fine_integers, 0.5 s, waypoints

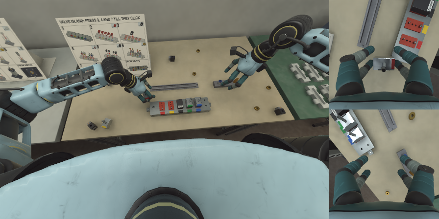R 411 -330 165, 11 19 -98, 87 -48 1, 67, tips 19 -42 131, 19 42 131, -19 41 131, -19 -41 131. L 418 48 85, 13 -41 -90, -96 -29 -1, 40, tips 19 28 131, 19 -28 131, -19 -31 132, -19 30 131. Base. Camera 112 -6 571, 39 -4 -92, -9 -100 0
41148,-32971,16539,-26021,-15339,-2910,6693,1857,-4158,13104,1857,4155,13124,-1857,4087,13139,-1857,-4143,13114,41816,4813,8466,22798,-16918,5158,3973,1856,2796,13126,1857,-2797,13111,-1857,-3127,13173,-1857,3043,13148,0,0,0

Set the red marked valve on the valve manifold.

41131,-33024,16511,-26015,-15335,-2916,6703,1857,-4126,13105,1857,4188,13123,-1857,4120,13138,-1857,-4086,13148,36317,-3113,8697,19752,-19773,4406,4015,1856,2815,13130,1857,-2829,13117,-1857,-1818,12869,-1857,1792,12849,10,18,0
